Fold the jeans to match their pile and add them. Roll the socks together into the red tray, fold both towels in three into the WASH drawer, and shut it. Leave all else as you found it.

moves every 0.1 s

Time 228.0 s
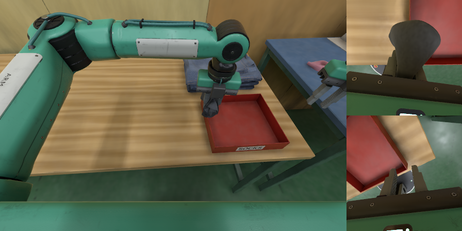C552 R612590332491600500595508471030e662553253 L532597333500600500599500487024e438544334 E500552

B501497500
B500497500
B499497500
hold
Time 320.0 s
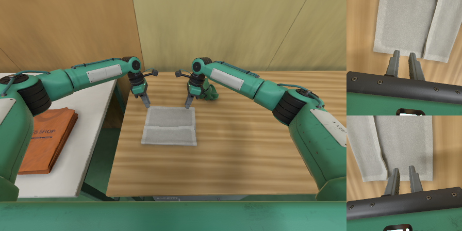C552 R517649380475594475498525597019e596588325 L469649381527593476501474403019e398574323 E500552

R521492517512500500500 L499493518512500501500e499493500
R518494513510500500500 L500495513510500500500e500496501
R513497510507500500500 L500497509507500500500e500498500
R507498505 L500497505504500500500
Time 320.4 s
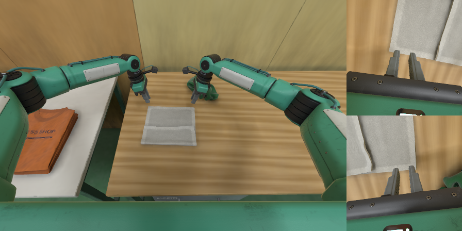C552 R526647388474596492498507600019e603586324 L469647389526596493501492400019e396572323 E500552

hold
R501499499
hold
hold
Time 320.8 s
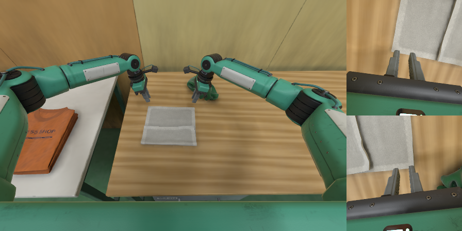C552 R526647389474596493498507600019e603586323 L469647390526596494501493400019e396571323 E500552

hold
R497515500500500500516 L501515502500500500516
R495531502 L503531506
R494540503e483515501 L505540508
